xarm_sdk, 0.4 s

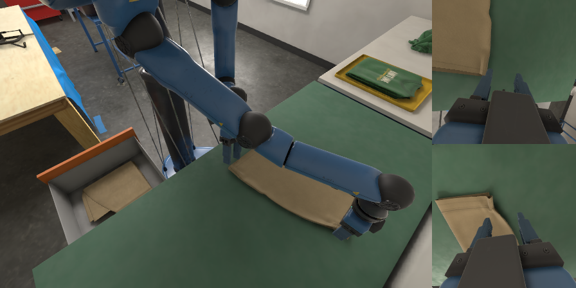R 737 -224 349, 6 -2 -100, -28 -96 0, 58. L 333 -171 347, 22 -45 -87, -26 -88 39, 49. Base. Camera 501 -555 970, -32 52 -79, 86 51 -2
right.set_servo_cartesian([737.3, -223.6, 348.8, 180.0, -3.7, -16.4])
right.set_gripper_position(522)
left.set_servo_cartesian([332.6, -170.6, 347.0, 155.8, -18.1, -8.2])
left.set_gripper_position(445)
base.move(0.0, 0.0, 0.0)

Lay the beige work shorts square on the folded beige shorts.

right.set_servo_cartesian([725.1, -229.7, 341.0, 179.2, -3.8, -6.1])
right.set_gripper_position(849)
left.set_servo_cartesian([358.9, -132.0, 341.9, 157.1, -13.9, 0.7])
left.set_gripper_position(846)
base.move(0.0, -0.1, 0.0)
